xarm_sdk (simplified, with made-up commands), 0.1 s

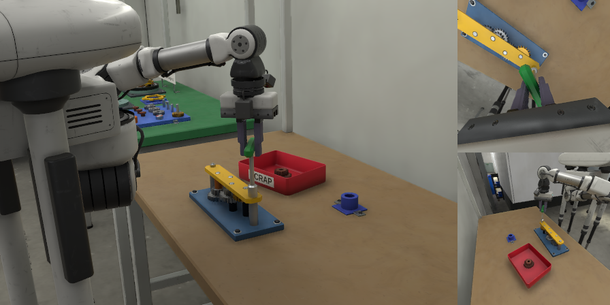R 584 13 1007, 0 0 -100, 54 -84 0, 21. Base. Camera -105 -815 1340, 58 76 -30, 79 -62 -5
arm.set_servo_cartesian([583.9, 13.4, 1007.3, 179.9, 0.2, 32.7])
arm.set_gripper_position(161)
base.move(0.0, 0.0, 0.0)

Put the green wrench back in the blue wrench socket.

arm.set_servo_cartesian([581.9, 13.4, 1007.3, 179.9, 0.2, 26.7])
arm.set_gripper_position(62)
